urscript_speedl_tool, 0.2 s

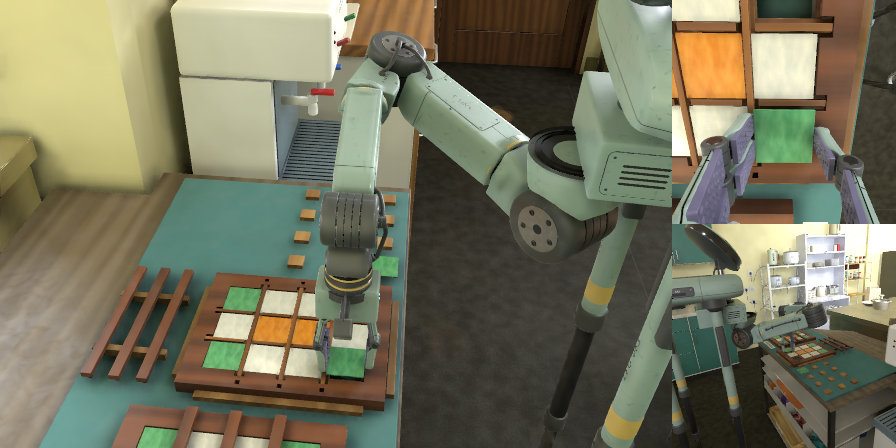R 19 740 670, 0 100 1, 99 0 -11, 54. Base. Camera 1557, 0 60 80, 100 0 0

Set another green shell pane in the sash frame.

speedl(in_tool([0.000, 0.000, 0.000, -0.01, 0.01, 0.00]), a=5)
rq_move(147)
set_base([0.000, 0.000, 0.00])
